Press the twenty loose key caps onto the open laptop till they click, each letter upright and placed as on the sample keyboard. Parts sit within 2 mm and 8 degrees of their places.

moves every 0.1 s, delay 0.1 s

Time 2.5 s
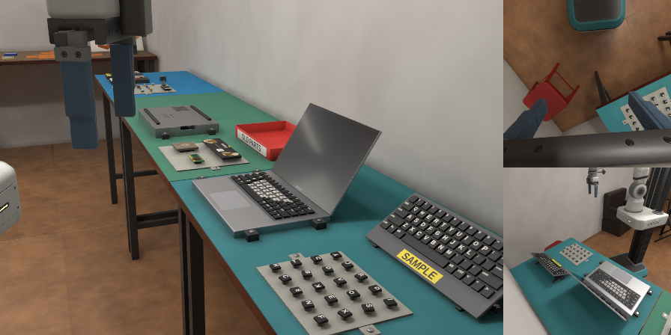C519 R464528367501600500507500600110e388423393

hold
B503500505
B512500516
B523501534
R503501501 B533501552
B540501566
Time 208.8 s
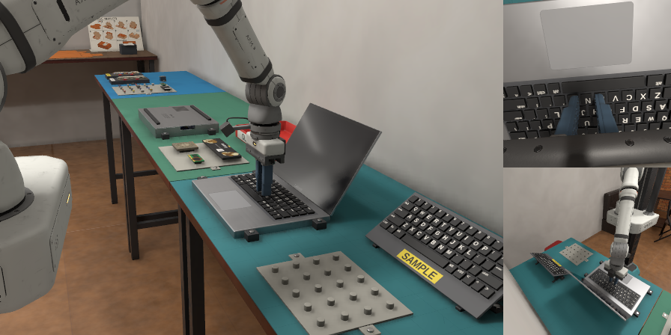C519 R509604518500600500465500594021e466479469

R500500500500500500495
hold
hold
R499500500500500500495
hold
R500499500500500500497
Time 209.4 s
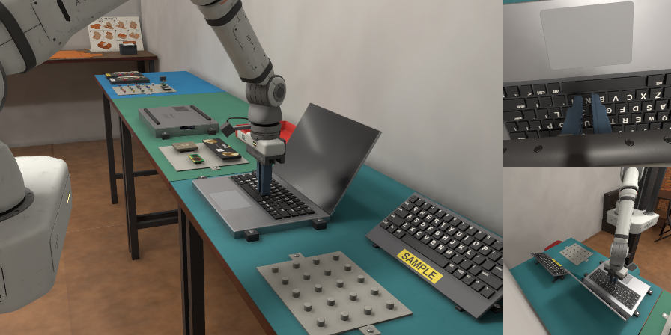C519 R509604518500600500465500594011e466479469

hold
R500500500500500500497
hold
hold
R500501499
R500504499
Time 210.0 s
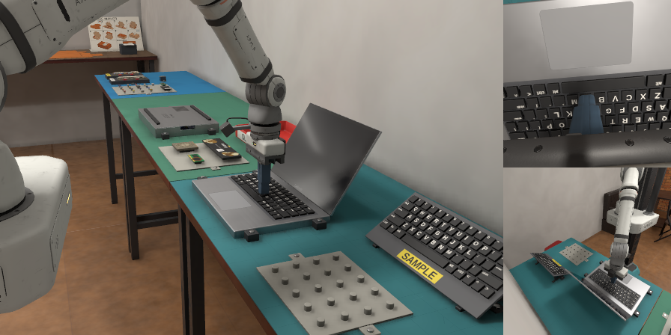C519 R509604518500600500465500594000e466479469

R500507500
R500509500
R500510500
hold
R500510500499500500500
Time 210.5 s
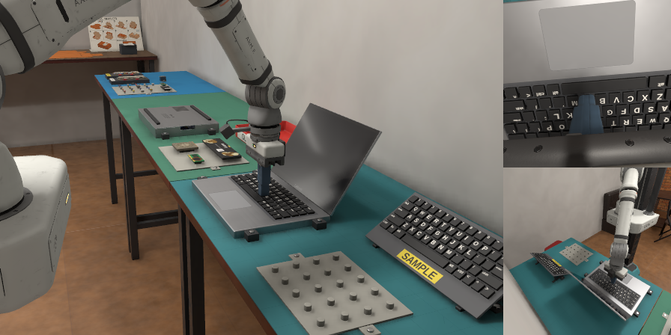C519 R509605518500600501465499594000e467480469

hold
hold
R500499500500500500540
R500488499500500500540
R501475491500500500540
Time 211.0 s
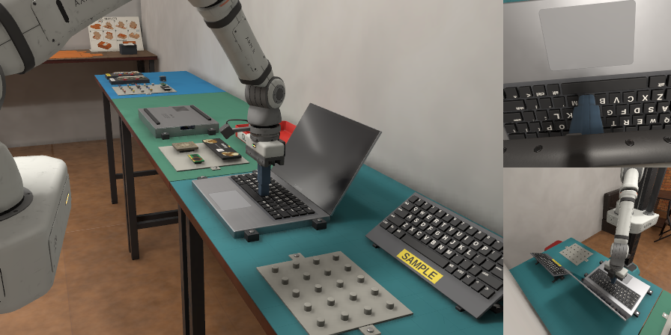C519 R509605518500600500465500594000e466480469

R501466479500500500540
R503466466500500500540
R505469456500500500540
R506473447500500500540
R505476442500500500540
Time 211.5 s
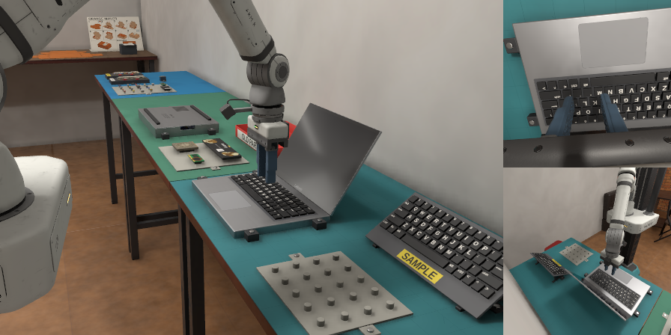C519 R510591506500600500465500594040e464465459

R505482440499500501540
R506487440499500501540
R506493439500500500540
R505497440500500500534
R504499447
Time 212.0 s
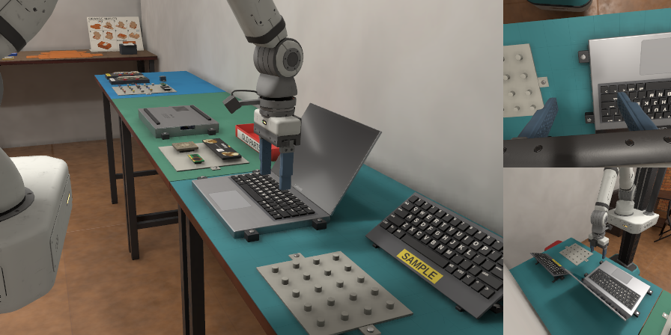C519 R512582475500600500465500594085e464451441

R504500456
R504500469
R502500480
R501500491
R500500497
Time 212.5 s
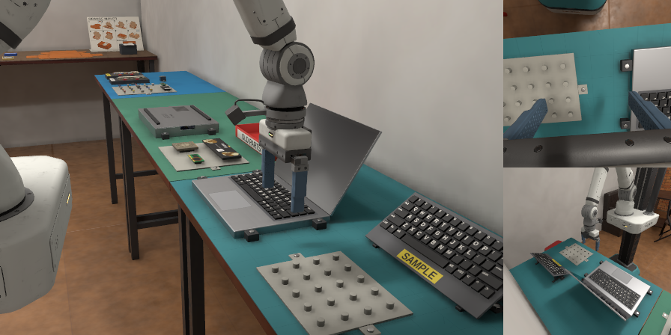C519 R514582455500600500465500594110e466448430

hold
hold
hold
hold
hold
